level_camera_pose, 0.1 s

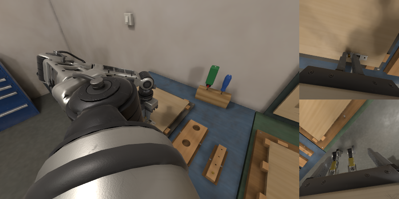R 363 256 -138, 0 100 0, 31 0 -95, 110. L -18 455 429, 0 100 0, 76 0 -65, 17. Base. Head 72 39. Camera 1305, 0 63 78, 100 0 0
R591564215500600500531500405110 L495614357500600500576500435017 B500500500 E500500

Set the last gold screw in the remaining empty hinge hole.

L495613357500600500576500435023 E499500
